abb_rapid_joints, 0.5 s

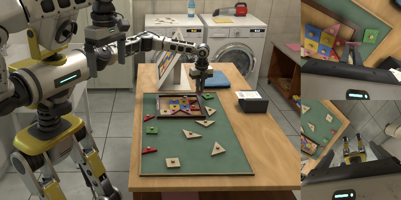R joints 150 14 -108 82 -33 99 -117, 340 -33 438, 0 0 -100, 0 -100 0, 110. L joints 50 89 -57 69 -89 83 -63, 334 640 84, 0 1 -100, 67 74 0, 12. Torso joints 397. Base. Camera 876 -600 743, -50 72 -48, 83 56 -1
T_ROB_R: MoveAbsJ [150.3,14.4,-108.4,81.9,-33.0,99.5,-117.4], vmax, fine, tool0;
T_ROB_R: g_MoveTo 110.0;
T_ROB_L: MoveAbsJ [49.9,89.0,-56.7,68.8,-88.6,83.5,-62.8], vmax, fine, tool0;
T_ROB_L: g_MoveTo 12.4;
Set_torso [397.3];
Set_base [0.0,0.0,0.0];

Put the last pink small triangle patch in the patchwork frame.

T_ROB_R: MoveAbsJ [150.3,14.4,-108.4,82.0,-33.0,99.4,-117.4], vmax, fine, tool0;
T_ROB_L: MoveAbsJ [50.6,99.9,-65.8,83.2,-81.9,76.3,-37.7], vmax, fine, tool0;
T_ROB_L: g_MoveTo 0.4;
Set_base [-0.2,0.0,0.0];
